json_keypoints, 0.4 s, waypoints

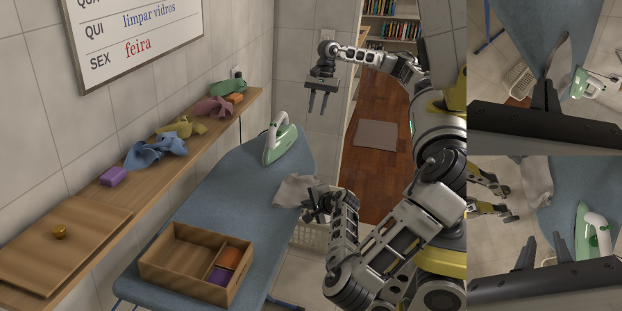R 381 -328 1111, 7 27 -96, 100 -6 6, 30. L 356 -63 900, 57 -59 -57, 40 -41 82, 2. Base. Camera 236 941 1653, 30 -81 -50, -94 -33 -2
{"right": {"points": [372.4, -360.1, 1226.1, 356.2, -326.1, 1109.5, 406.3, -329.0, 1112.5]}, "left": {"points": [287.5, 7.0, 968.4, 360.6, -67.8, 908.6, 351.8, -58.7, 890.4]}, "base": [0.0, 0.0, 0.000]}

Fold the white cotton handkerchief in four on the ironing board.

{"right": {"points": [372.2, -359.3, 1227.1, 355.9, -325.2, 1110.5, 405.9, -328.2, 1113.4]}, "left": {"points": [290.7, 6.3, 974.4, 362.5, -68.7, 913.1, 352.9, -58.8, 894.2]}}
